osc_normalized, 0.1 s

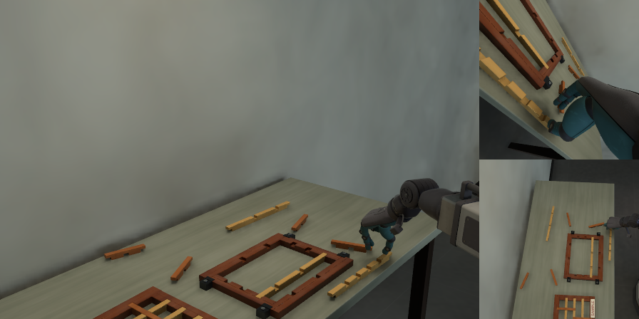R 635 -243 54, 3 -29 -96, 100 1 3, 30, tips 15 25 122, 24 70 124, 6 70 123, -9 32 78, -18 32 70. Base. Camera 31 911 687, 66 -69 -30, -72 -69 0

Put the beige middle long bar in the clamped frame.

[-0.002, 0.006, 0.003, 0.000, 0.000, 0.000, 0.35, 0.000, 0.000, 0.000, 0.000, 0.000, 0.000, 0.000, 0.000, 0.000, 0.000, 0.000, 0.000, 0.000, 0.000, 0.000, -0.012, 0.138, 0.001]
